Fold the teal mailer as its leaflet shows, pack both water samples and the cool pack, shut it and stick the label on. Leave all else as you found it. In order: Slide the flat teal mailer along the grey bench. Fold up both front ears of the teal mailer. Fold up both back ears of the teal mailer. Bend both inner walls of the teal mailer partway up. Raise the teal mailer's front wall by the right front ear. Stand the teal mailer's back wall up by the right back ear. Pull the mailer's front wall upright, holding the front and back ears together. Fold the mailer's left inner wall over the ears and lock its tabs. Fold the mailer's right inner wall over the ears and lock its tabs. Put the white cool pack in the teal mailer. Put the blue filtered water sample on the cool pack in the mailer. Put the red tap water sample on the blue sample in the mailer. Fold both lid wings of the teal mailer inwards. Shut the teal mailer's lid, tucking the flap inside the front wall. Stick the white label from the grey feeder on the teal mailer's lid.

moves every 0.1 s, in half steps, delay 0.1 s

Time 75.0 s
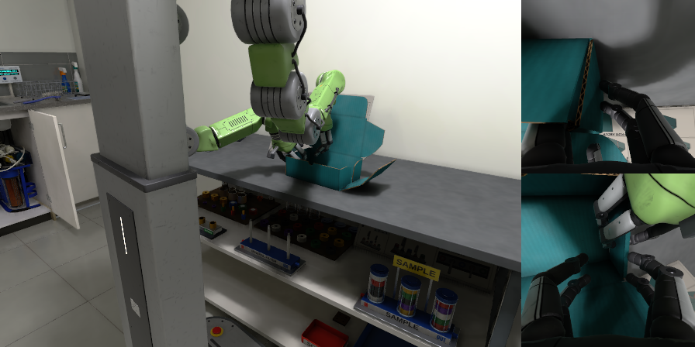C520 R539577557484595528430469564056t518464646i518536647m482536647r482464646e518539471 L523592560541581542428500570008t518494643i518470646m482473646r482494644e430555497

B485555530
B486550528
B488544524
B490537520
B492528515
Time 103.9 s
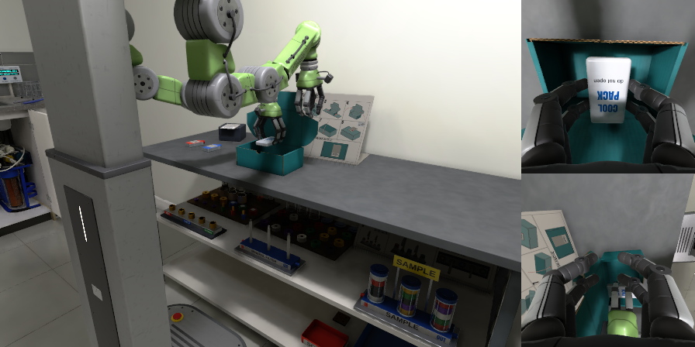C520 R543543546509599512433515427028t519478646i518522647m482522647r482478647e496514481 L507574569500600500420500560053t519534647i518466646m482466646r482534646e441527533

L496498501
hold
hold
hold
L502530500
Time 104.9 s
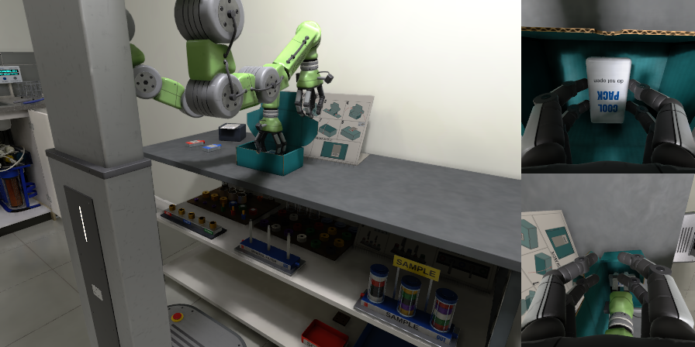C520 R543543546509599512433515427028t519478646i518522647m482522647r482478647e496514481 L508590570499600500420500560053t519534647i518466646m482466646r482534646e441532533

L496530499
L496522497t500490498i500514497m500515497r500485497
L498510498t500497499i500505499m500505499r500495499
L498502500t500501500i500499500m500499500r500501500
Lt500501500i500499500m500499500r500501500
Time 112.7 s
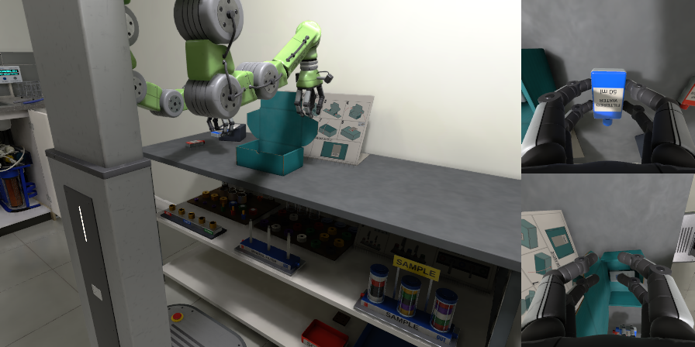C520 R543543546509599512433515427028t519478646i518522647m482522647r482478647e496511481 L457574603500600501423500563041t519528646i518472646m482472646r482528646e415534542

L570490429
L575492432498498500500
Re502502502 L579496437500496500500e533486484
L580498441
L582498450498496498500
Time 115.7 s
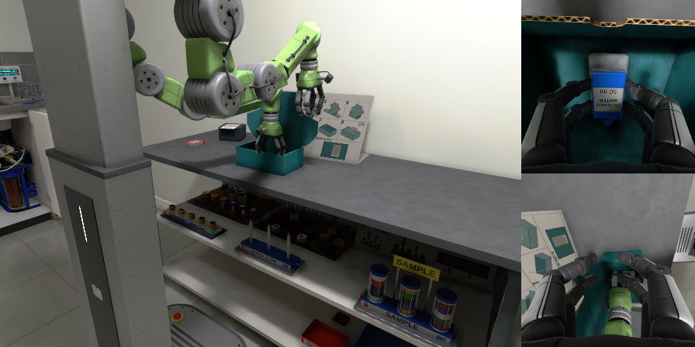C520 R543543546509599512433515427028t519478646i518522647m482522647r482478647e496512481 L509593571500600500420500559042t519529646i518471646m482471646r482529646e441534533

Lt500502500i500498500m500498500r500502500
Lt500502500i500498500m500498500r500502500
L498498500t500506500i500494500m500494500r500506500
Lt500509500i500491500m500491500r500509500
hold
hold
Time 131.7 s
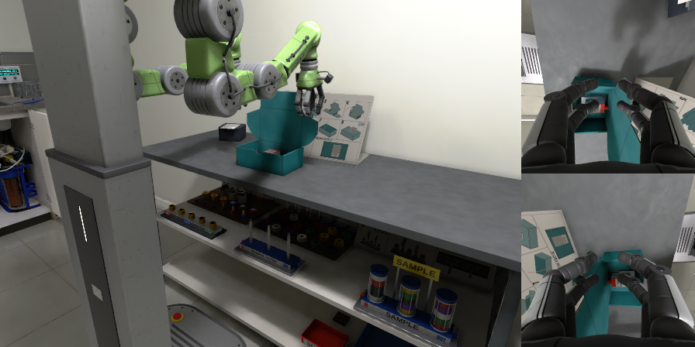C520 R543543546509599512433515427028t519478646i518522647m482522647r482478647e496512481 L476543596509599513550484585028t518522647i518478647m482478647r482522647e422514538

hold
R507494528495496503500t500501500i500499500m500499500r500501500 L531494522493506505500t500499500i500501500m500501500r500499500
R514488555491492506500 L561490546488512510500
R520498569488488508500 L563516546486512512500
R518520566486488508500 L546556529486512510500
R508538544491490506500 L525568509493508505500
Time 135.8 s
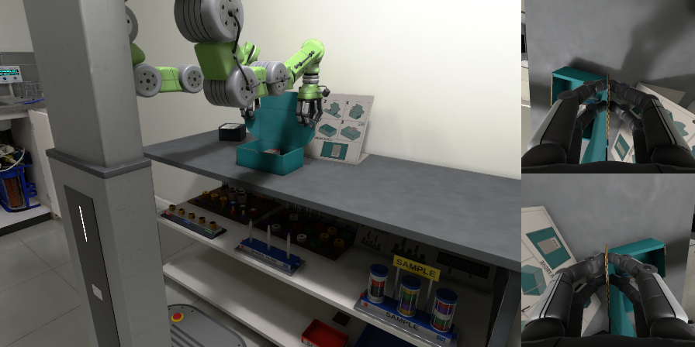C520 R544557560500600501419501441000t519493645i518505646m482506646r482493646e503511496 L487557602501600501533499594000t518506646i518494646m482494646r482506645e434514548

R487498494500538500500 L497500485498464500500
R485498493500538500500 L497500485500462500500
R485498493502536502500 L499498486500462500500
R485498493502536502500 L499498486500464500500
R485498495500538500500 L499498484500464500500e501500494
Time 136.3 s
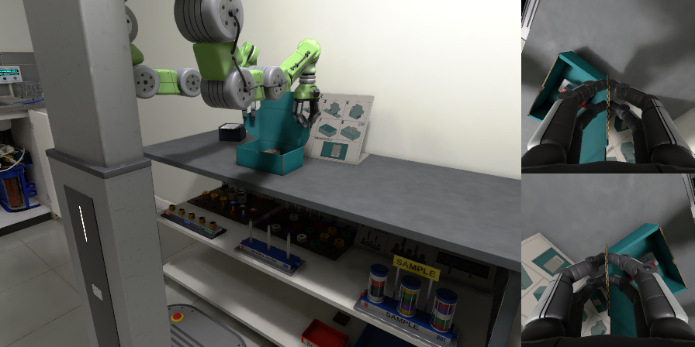C520 R541557558500600501404501472000t519492645i518505646m482506646r482493646e501514494 L487557598500600501498499600000t518506646i518494646m482494646r482506645e433517546

R484498497500538500500 L501500484500462500500e501500494
R484496497500536500500 L501498486500462498500e503500494
R484498497502536500500 L501498484500464498500e501500494
R484498499502538500500 L503500484500464498500e501502494
R484500497504536499500 L503500484501464496500
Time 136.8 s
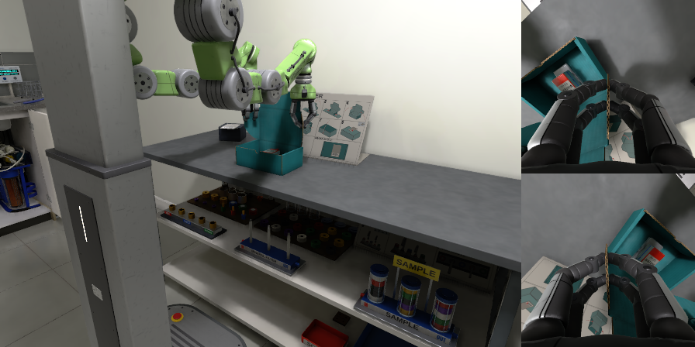C520 R537557558501600501400501507000t519492645i518505646m482506646r482493646e499517493 L487557594501600501464499593000t518506646i518494646m482494646r482506645e433517543

R482500497507536497500 L501500482503462496500
R481500494507536497500e486514487 L501502482505464495500e495516483
R481502494509536496500e483516483 L500502480508466491500e487520479
R479504492513532494500 L498504479510466488500
R477506490518530493500 L496508477513468486500
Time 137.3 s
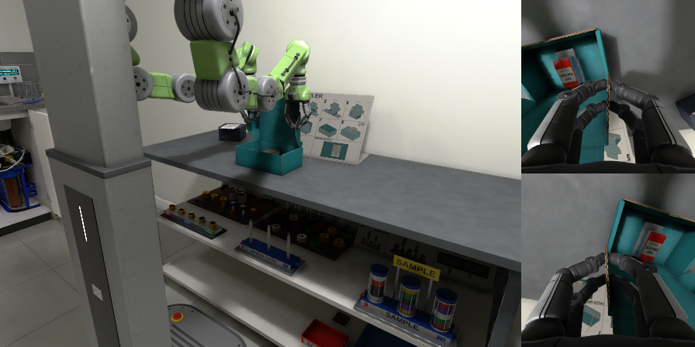C520 R533557557504600506409502541000t519492645i518505646m482506646r482493646e495522490 L488557590504600506434498576000t518506646i518494646m482494646r482506645e431522539

R478510488522528490500 L494510477515474484500
R479512484525524488500 L492514476518476481500
R479514482525520488500 L491516474520480479500
R479518482527516487500 L488518475522484480500
R481522480530510483500 L488520477524490478500
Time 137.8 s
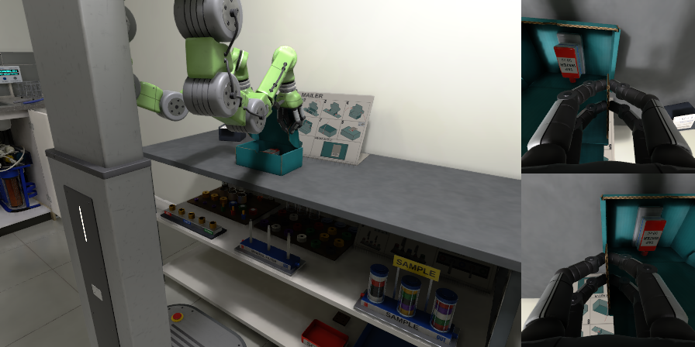C520 R528560554517596523421499562000t519493645i518505646m482506646r482493646e487536479 L487561584517596523418501557000t518506646i518494646m482494646r482506645e422536528

R483524481530506483500 L486522477526494478500
R486526479528502481500 L486524479526496478500
R487526481528500481500 L487526481526500478500
R489526482524498480500 L488524486528504483500t500475484r500466477
R493524484520496481500 L488520488525504486500
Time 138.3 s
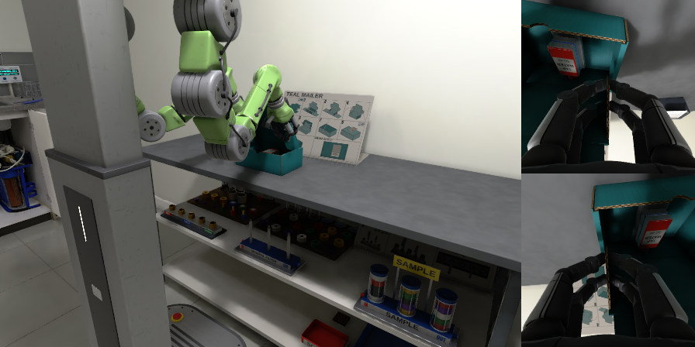C520 R524567550533582546424495565000t519493645i518505646m482506646r482494646e476550458 L484567580533582546416505553000t518506646i518494646m482494646r482506645e405549514

R496514491512496488500 L493512493516502493500
hold
hold
hold
hold
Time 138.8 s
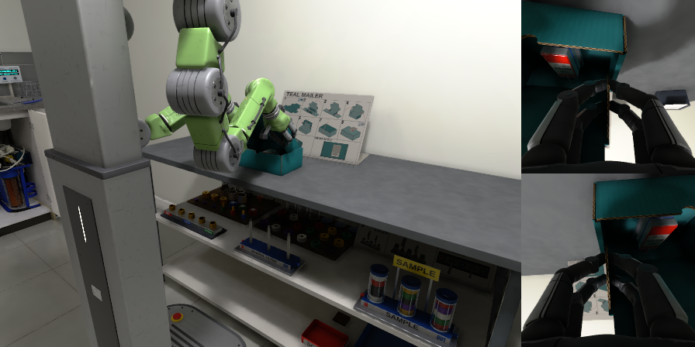C520 R523569549539575554422496562000t519493645i518505646m482506646r482494646e472553449 L483570578539575554417503556000t518506646i518494646m482494646r482506646e397552509

hold
Lt500487493i500520489m500519489r500481490
Lt500499500i500501500m500501500r500499500
Lt500501500i500499500m500499500r500501500
Lt500501500i500498500m500499500r500501500
Lt500501499m500499499r500501499
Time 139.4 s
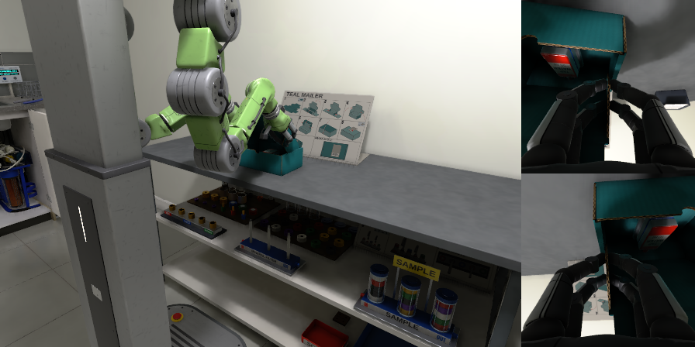C520 R523569549539575554422496562000t519493645i518505646m482506646r482494646e472553449 L483570579539574554417503556000t518508647i518492646m482492646r482508646e397552509

Lt500501499i500498499m500498499r500502499
Lt500508500i500492500m500491500r500509500
Lt500511500i500490501m500490501r500511501
Lt500510500r500508501
hold
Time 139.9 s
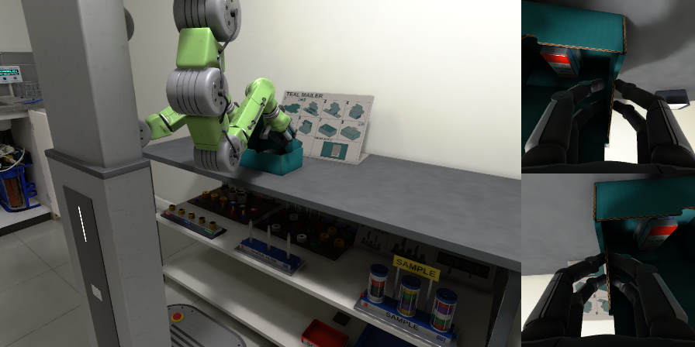C520 R523570549539575554422496562000t519493645i518505646m482506646r482494646e472553449 L483570578539574554417503556018t518518647i518484646m482484646r482517647e397552509

Lt501500500
Lt500498500
L490488488
L477468469
L467454455t500499500
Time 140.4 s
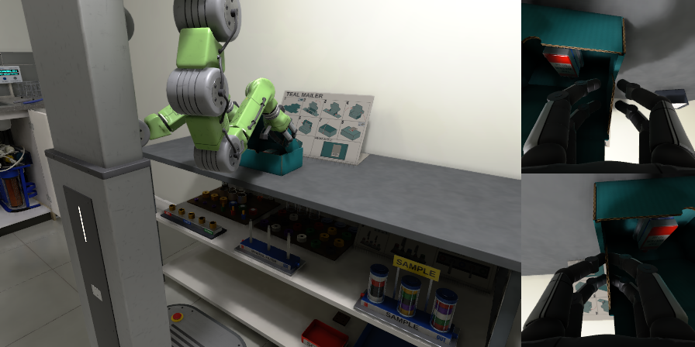C520 R523570549539575554422496562000t519493645i518505646m482506646r482494646e472553449 L482568577539574554417503556022t518520646i518482647m482481647r482519647e396552508

L460450450
L461446446t500505500i500494500m500494500r500506500
L470440442t500506500i500493500
L477436439497502504500
L481436440490502508500
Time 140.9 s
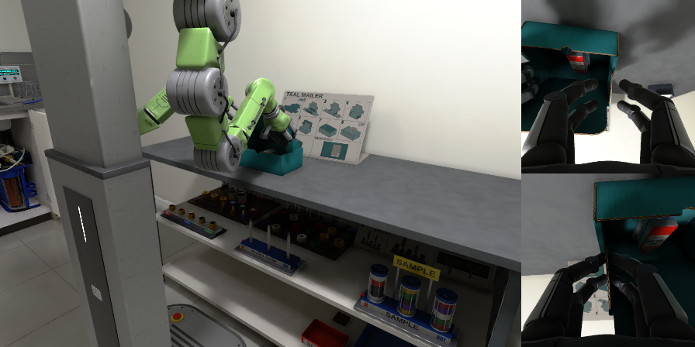C520 R523570549539575554422496562000t519493645i518505646m482506646r482494646e472553449 L472551561539575554417503556033t518524646i518476647m482476647r482524647e389549505

L494432452486502512500i500499500
Rm500463473r500534476 L521428475483502513500m500499500
L543428500483502515500
L558434519483504515500
Rt500512494i500480489m500479489r500519490 L558464525483504513500
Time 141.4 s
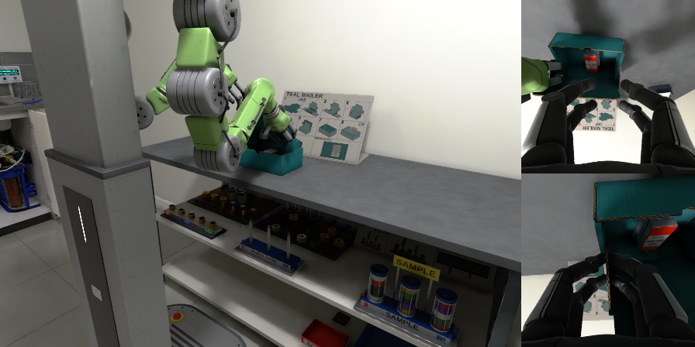C520 R523570549539575554422496562000t519493645i518505646m482506646r482494646e472553449 L477535555531585543418501557034t518525646i518475647m482475647r482525647e402537509

Rt500500501i500499500m500499500r500501500e500502500 L549514521483504513500e550460525
Rt500499500i500501500m500501500r500499500 L536550515486504512500e525490517
Rt500499500i500502500m500501500r500499500 L521564508491502506500
R492490488t500499499i500502499m500501499r500499499 L510554502495500503500
R479470472t500498499i500502499m500502499r500498499 L502526500
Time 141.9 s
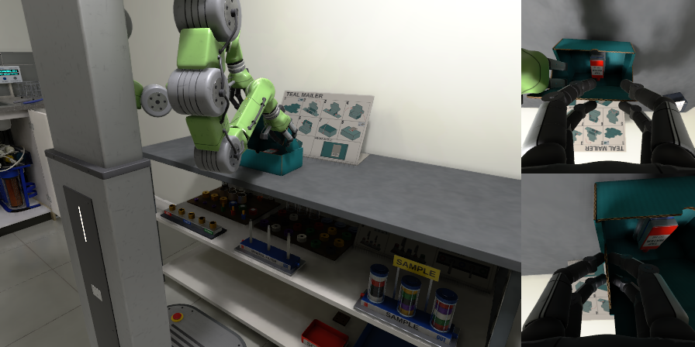C520 R523569548539575554422496562002t519489646i518507646m482509647r482491646e472553449 L487543559522593531420500559034t518525646i518475647m482475647r482525647e416529516

R467452455t500491499i500511500m500510499r500490499 L498506498
R461448444t500490500i500511501m500510500r500490500
R480458441t500494501m500508501r500492501
R515478442t500499501
R549496442 Lr500501500
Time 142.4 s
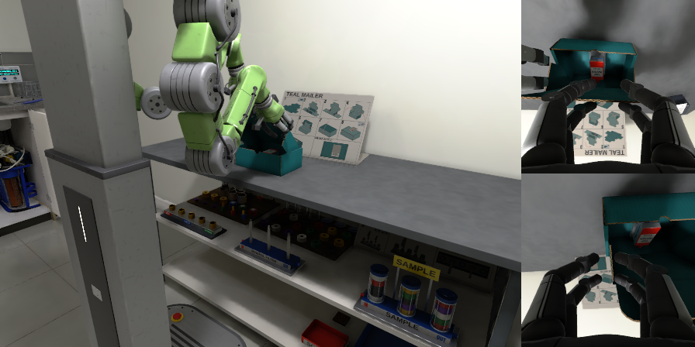C520 R517559535539574554422496562022t519480646i518518646m482518646r482482646e469551440 L488545559522593531420500559034t518525646i518475647m482475647r482525647e416530516

R573508446i500501500
R581514470495500503500
R582514505490498512500
R578510543486496520500 L494514487495500503500
R567508569486494524500 L486538467488500508500
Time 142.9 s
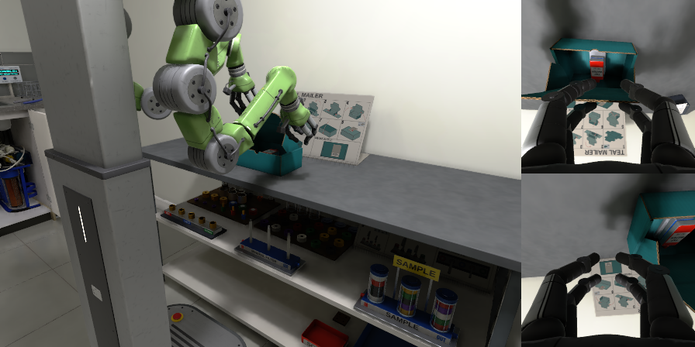C520 R538562529533579551421493561022t519481646i518519646m482519647r482481646e470551445 L488545559522593530419500559034t518525646i518475647m482475647r482525647e416530516

R558506582483494525500 L482558454484500509500
R554504585483494525500 L484566454484500511500
R543502587483494525500t500494500i500506500m500506500r500494500 L487570459483500513500r500499500
R524506592483494525500t500488500i500512500m500512500r500488500 L493578462481500513500
R493508592485494526500t500484500i500516500m500517500r500484500 L497580471482500511500r500498500
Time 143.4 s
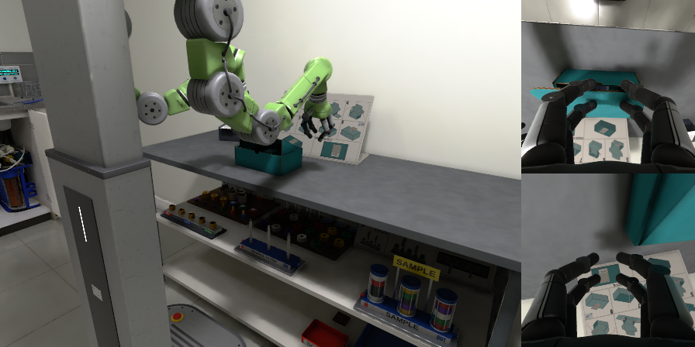C520 R552565554506593537420482558032t519476646i518523647m482523647r482476646e500537479 L484564547510598515420499559034t518525646i518475647m482475647r482526647e412536513

R462508587485494526500t500486500i500515500m500515500r500486500 L502578480482500511500
R443508581486494524500 L503560486486500510500
R435508580486494524500i500505500r500495500 L501526494
R435508580483494525500t500499500 L498504498
R435510578483494525500
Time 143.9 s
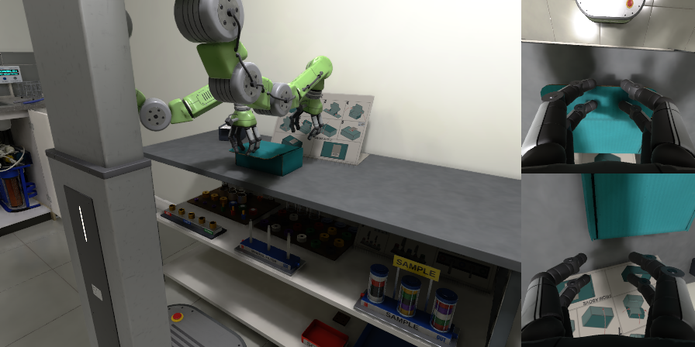C520 R540567575483596524423472557060t519462646i518538647m482538647r482463646e506525495 L484577544504600506420499559034t518525646i518475647m482476646r482525647e414539514

R451506558489496518500
R475502526496498509500
Lm500499500
Lr500501500
hold
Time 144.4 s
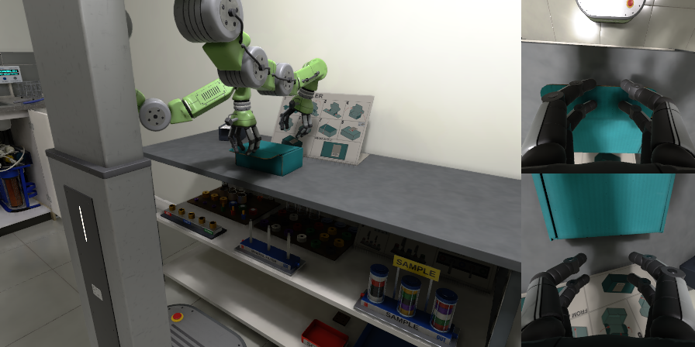C520 R532568585471594516425467557060t519462646i518538647m482538647r482462646e509512508 L484577544504600506420500559034t518525646i518475647m482475646r482524647e413539514

hold
hold
R498500502
hold
hold
Lm500501500
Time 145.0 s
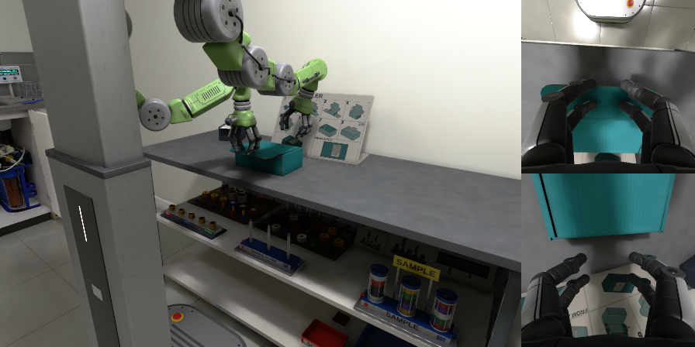C520 R532569585471594517425467557060t519462646i518538647m482538647r482462646e509512508 L484577544504600506420500559034t518525646i518475647m482475646r482525646e413539514

hold
R494504499 L498502498
R478532508500502500500 L499514494500502500500
R463560516500504500500 L499528492500504500500m500500501
R468572510 L499538494
R484568499e492524501 L499544496r500499500e498510500
R492546490e498514498 L498552498m500498501r500498500e494518499
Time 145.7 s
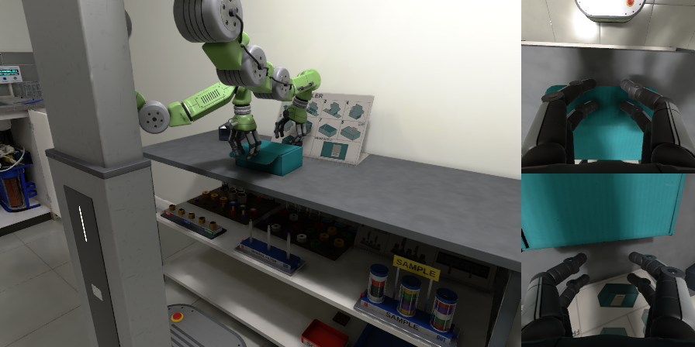C520 R526580587472594517426467558060t519462646i518538647m482538647r482462646e506515509 L485581543504600506421500561034t518525646i518475647m482477646r482527646e413542513

R492522486 L500554500m500497501
R494506489 L502550502r500499501
L501546504
L504524511
L509496516m500498500
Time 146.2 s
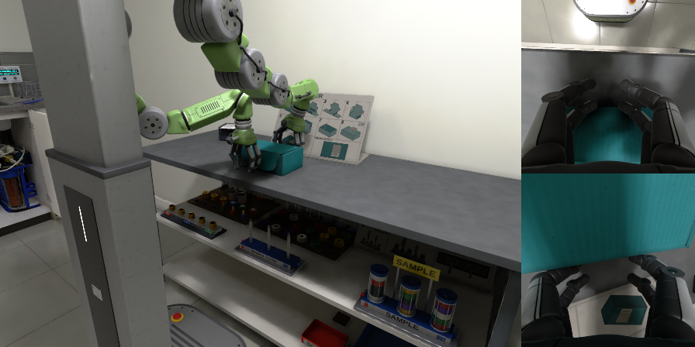C520 R525586585472594517425467558060t518462646i518538647m482538647r482462646e505519507 L485594542504600506421500561034t518525646i518475647m482476647r482524647e411546513

L513468519502500498500
L513446519503500496500r500501500
L513434519505500495500
L513430519
L513436519505500497500
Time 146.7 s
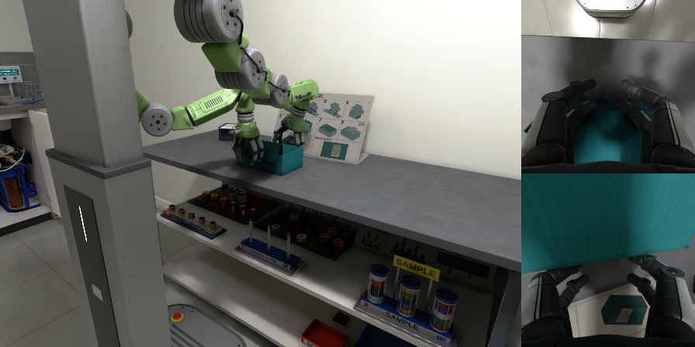C520 R525586585472594517425467558060t518462646i518538647m482538647r482462646e505519507 L488586547506600507421500561034t518525646i518475647m482475647r482524647e415543515

L515448519507498493500
L520470526512498492500r500501500
L524490533512500492500
L518508526509500494500
L510520514507500493500r500501500
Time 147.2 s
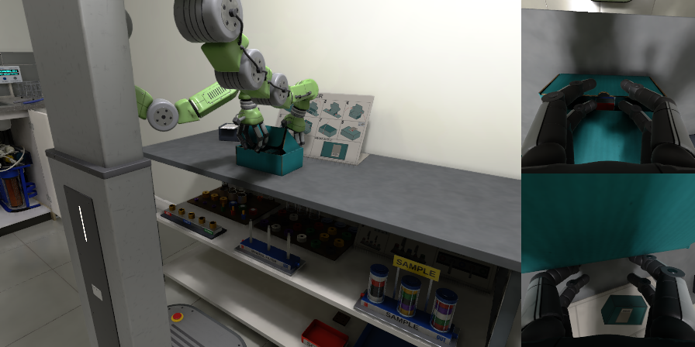C520 R525586585472594517426467558060t518462646i518538647m482538647r482462646e505519507 L494576554511598515421500561034t518525646i518475647m482475647r482525647e419541517

L501530504505500495500
L498532500
Rt501501501 L498522498
Ri500501500
Lm500501500
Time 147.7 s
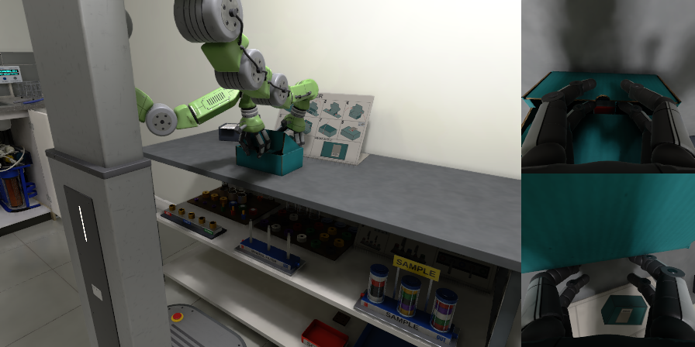C520 R525586585472594517426467558060t518462647i518538647m482538647r482462646e505519507 L494583555514597518421500561034t518525646i518475647m482474647r482525647e417544516

Rt500501500
R496492497
R502462502504494501500 Lr500500499
R507426505506490501500
R501406496506488501500t500500499
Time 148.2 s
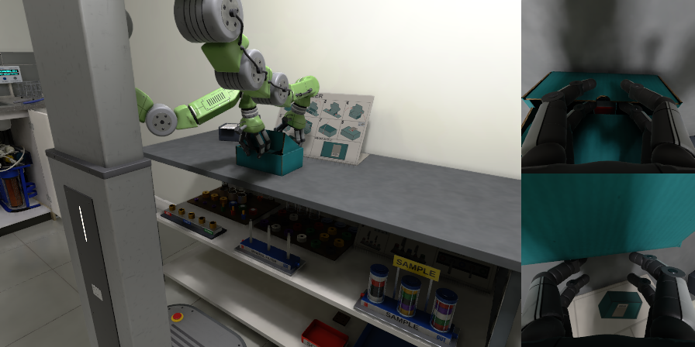C520 R526581586471594518424466555060t519462647i518538647m482538647r482462646e505519507 L494583555514597518421500561034t518525646i518475647m482475647r482526646e417544516

R486404485506488501500
R470412472506488501500i500499500 L498500500r500500501
R459426460506488501500
R450462448506488501500 Lm500501500r500499501
R449500444506488503500
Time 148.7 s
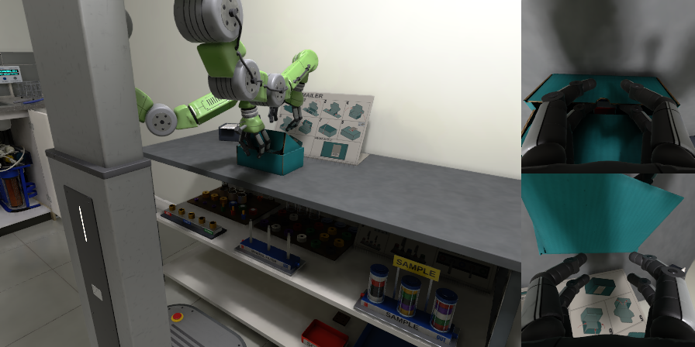C520 R519558580469593521418463544060t519462646i518538647m482538647r482462646e502519502 L494582555514597518421500561034t518525646i518475647m482475647r482526647e417544516

R462520454
R479524472500496502500
R485526483
R486526485 L498496500t500498500i500502500m500503500r500497500
R490522488t500499501 L495468495t500496499i500506498m500506498r500493498
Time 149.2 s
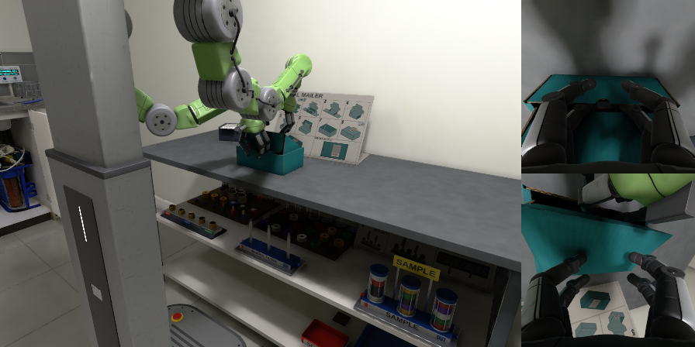C520 R512564571467592522417461539059t518463646i518538647m482538647r482462646e496529492 L494583555513597518421500561034t518525646i518475647m482475647r482525647e417544516

R491516492 L488440488t500492498i500513496m500512496r500487496
R493512493 L467428478t500500501i500501500m500501500r500500499
R493514493 L447428478502502502500t500502501i500497501m500497501r500504501
R493516493 L431440502509510506500i500494502m500494502r500507502
R491518492 L423454533516518511500
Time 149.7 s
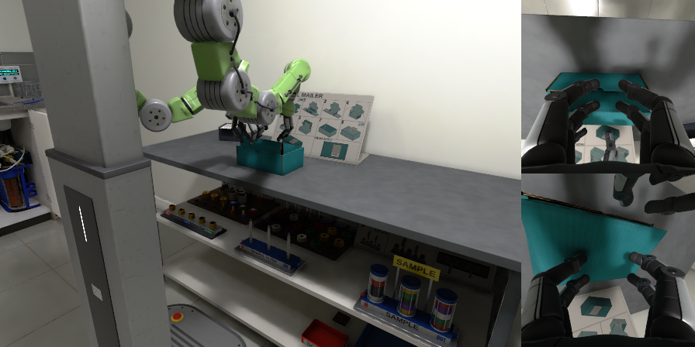C520 R511567569467592521417461539059t518463647i518538647m482538647r482462646e495531491 L486567552514597519422499562027t518522647i518479646m482479646r482521646e414540514

R491522492 L423468557519522516500
R493524493t500499500 L428480570521524516500
R495526493 L438490582523526516500
R497524495 L449496592523526516500
R498522498t501498500 L464502597524526514500
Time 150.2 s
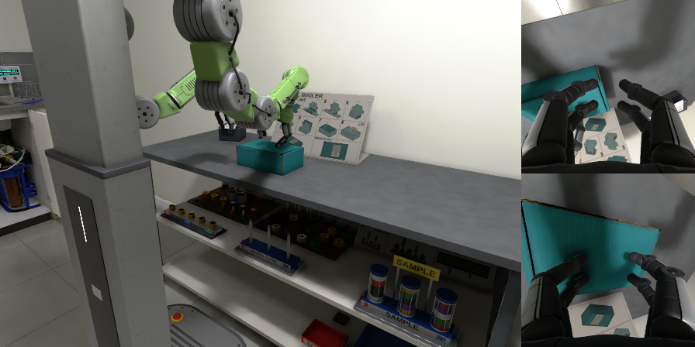C520 R509573568467592521417461540060t518462647i518538647m482538647r482462646e494534489 L467560571508593535439476576029t518523647i518478646m482477646r482523646e404537513

R500516498 L476504599524526514500
R501484496 L479508602526526515500
R505450493t500501501i500497500m500497500r500502500e502494500 L481510604526526515500e505508519
R531436485497506504500t500509500i500492500m500492500r500508500 L483508603524526514500
R558446472490512508500t499512500i500488500m500488500r500512500 L481506602524526513500
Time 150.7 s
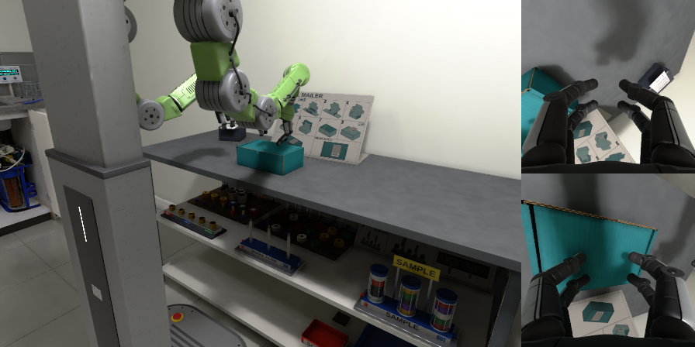C520 R511568567467592521417461540058t519463647i518537647m482537647r482463646e494534489 L461562600506585553463453580029t518523647i518478646m482477646r482523646e405540517

R574464463488516512500t500512500i500488500m500488500r500512500 L482506600526526513500
R579476459487518514500t500506498i500491498m500491498r500508498 L484508601526526513500
R576484461485518514500t500517494i500476492m500476492r500524492 L483508603524526513500
R567486466486516512500t500501500i500498500m500498500r500502500e544448502 L481508602524526514500e503506519
R538490479491510506500t500506499i500491498m500491498r500509498 L479508602526526515500
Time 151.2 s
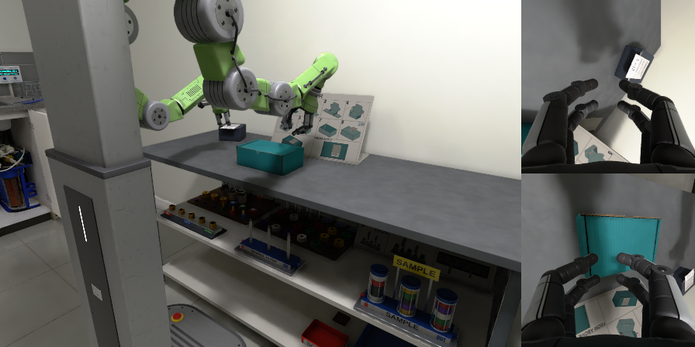C520 R532560556458590515431458559014t519484643i518513643m482514643r482486643e509521490 L457564631512572569493432572029t518523647i518478646m482477646r482523646e407542527

R510496492t500493503i500510504m500509504r500491504 L479508602524526513500
L480508598524526513500
L482506586524524513500
Ri500503501 L489504549515514507500
L495500515
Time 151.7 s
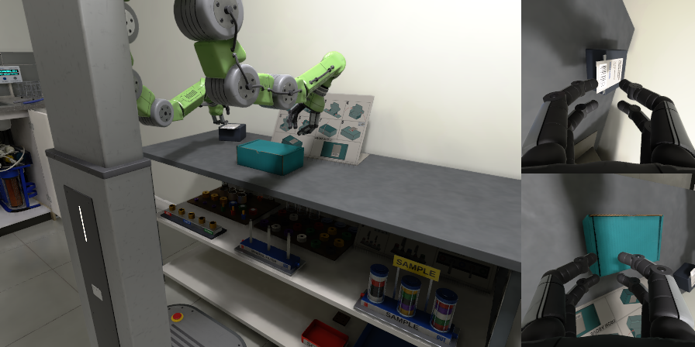C520 R534560555458590515432458561030t519477646i518522647m482522647r482478646e510519489 L453566654519560578514420558029t518523647i518478646m482477646r482523646e407541536

Rm500501500r500499500 L500498498502502500500
hold
L498498498
L500504502
L504536509
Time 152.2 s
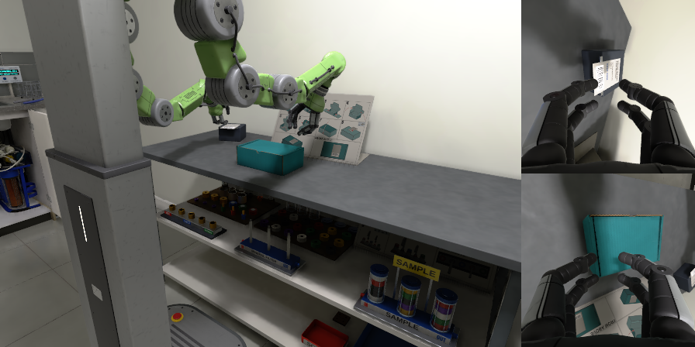C520 R534560555458590515432458560030t519477646i518523647m482523647r482477646e509519489 L453566655520559578515419557029t518523647i518478646m482477646r482523646e407541537

L509566520500498500500
L511566530
L512548537
L510528536
L507512530
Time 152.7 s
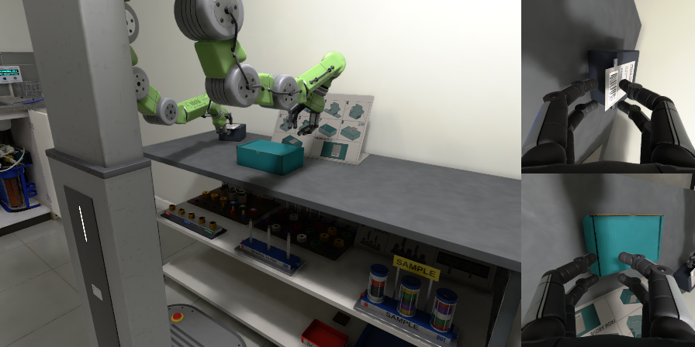C520 R534560555458590515432458561030t519477646i518523647m482523647r482477646e509519489 L456581663519559578515419557029t518523647i518478646m482477646r482523646e410541543

L503502515
hold
L498496498
Lt500497500i500502500m500502500r500497500
Lt500495500i500504500m500504500r500495500
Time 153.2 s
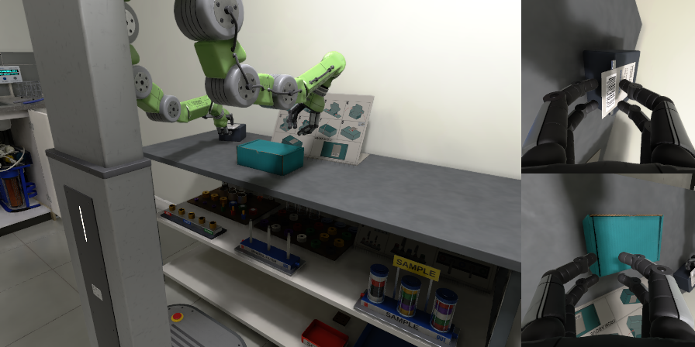C520 R534560555458590515432458560030t519477646i518523647m482523647r482477646e509519489 L457581666520559578515419557029t518523647i518478646m482477646r482523646e411539547

Lt500495500i500504500m500505500
Lt500495500i500504500m500505500r500495500
Lt500495500i500505500m500505500r500495500
Lt500495500m500505500r500495500
Lt500495500i500505500m500505500r500495500
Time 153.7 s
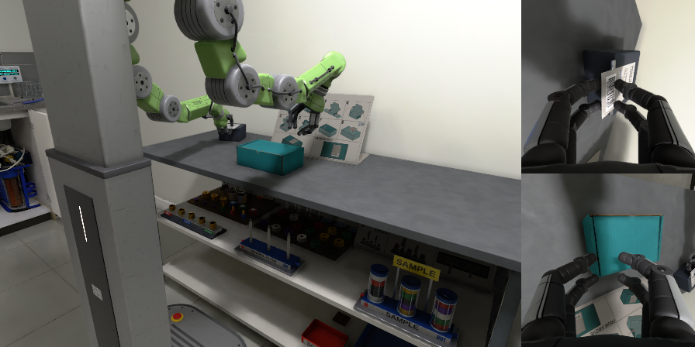C520 R534560555458590515432458560030t519477646i518523647m482523647r482477646e509519489 L457581666520559578515419557015t518515647i518483646m482484646r482516647e411539547

Lt500495500i500505500m500505500r500495500
Lt500495500i500505500m500505500r500495500
Lt500495500i500505500m500505500r500495500
Lt500495500i500505500m500505500r500495500
Lt500500499i500505500m500505500r500495500
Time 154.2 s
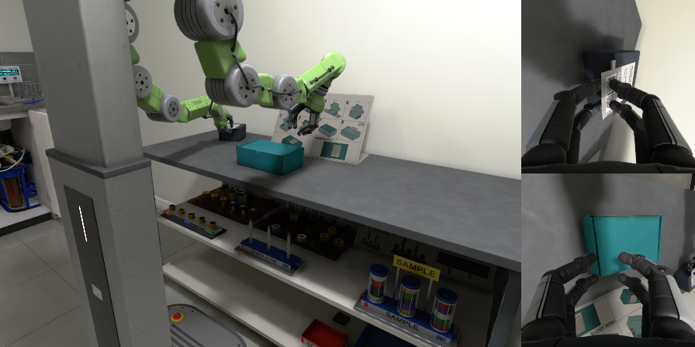C520 R534560555458590515432458560030t519477646i518523647m482523647r482477646e509519489 L457581666520559578515419557002t518508647i518490647m482490647r482509647e411539547

Lt500497498i500504498m500504498r500496498
Lt500490495i500513493m500513493r500487493
Lt500484493i500520489m500520489r500479488
L498502498500498500500t500483491i500522488m500522488r500476487
Li500521489
